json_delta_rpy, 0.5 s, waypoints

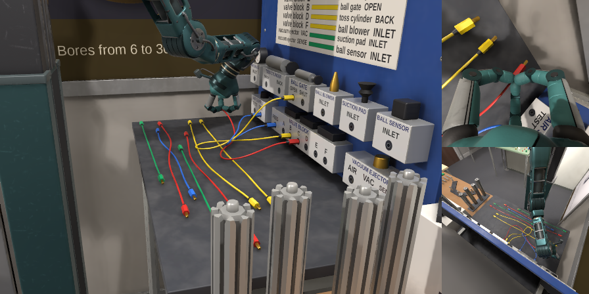R 393 359 46, 6 52 -85, 91 32 26, 2, tips 0 -11 136, 6 4 133, -8 5 136. Base. Camera 55 -895 375, 25 91 -34, 97 -26 1

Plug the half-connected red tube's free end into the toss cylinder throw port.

{"arm": {"position": {"x": 2.2, "y": -5.9, "z": 17.6}, "rotation": {"roll": 1.1, "pitch": -0.6, "yaw": -9.8}, "grip": 0.00, "thumb": {"thumb_x": 0.0, "thumb_y": 9.7, "thumb_z": -6.3}, "index": {"index_x": -8.7, "index_y": -5.1, "index_z": -6.7}, "middle": {"middle_x": 13.5, "middle_y": -8.0, "middle_z": -10.6}}}
